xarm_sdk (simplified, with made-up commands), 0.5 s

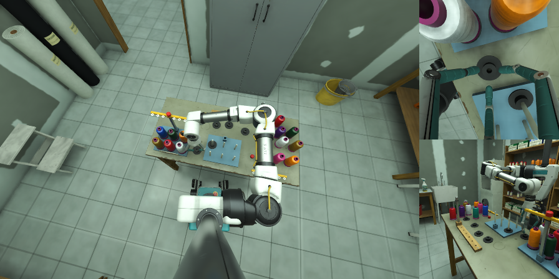R 385 103 54, -1 0 -100, 58 -82 -1, 43, tips 0 -28 199, 24 14 199, -24 14 199. Base. Camera 76 -1 1034, 36 1 -93, 3 -100 0
arm.set_servo_cartesian([384.9, 102.9, 54.1, -179.7, 0.4, 35.2])
arm.set_gripper_position(207)
arm.move_thumb(0.0, -27.8, 198.9)
arm.move_index(24.0, 14.1, 199.3)
arm.move_middle(-23.9, 13.7, 199.2)
base.move(0.0, 0.0, 0.0)

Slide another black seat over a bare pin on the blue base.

arm.set_servo_cartesian([384.9, 102.7, 45.1, -179.7, 0.2, 35.2])
arm.set_gripper_position(208)
arm.move_thumb(0.0, -27.9, 198.9)
arm.move_index(24.3, 13.5, 199.2)
arm.move_middle(-23.8, 13.6, 199.2)
base.move(0.0, 0.1, 0.0)
